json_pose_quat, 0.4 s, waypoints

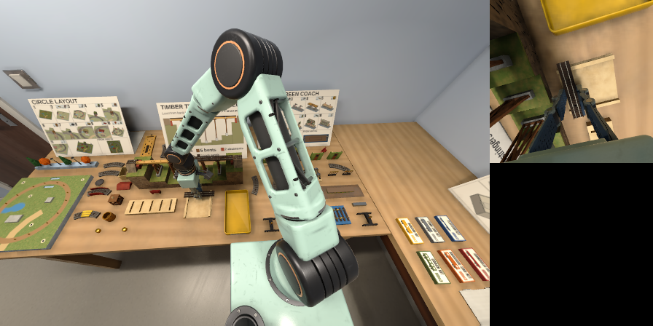R 354 319 30, 0 -1 -100, -100 0 0, 25. Base. Camera -5 131 700, 61 -4 -79, -6 -100 0
{"arm": {"position": [0.354, 0.319, 0.030], "rotation": [0.004, 0.706, -0.709, 0.001], "gripper": 0.025}, "base": [0.000, 0.000, 0.000]}

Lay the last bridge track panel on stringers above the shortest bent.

{"arm": {"position": [0.365, 0.339, 0.148], "rotation": [0.003, 0.706, -0.708, 0.001], "gripper": 0.018}}
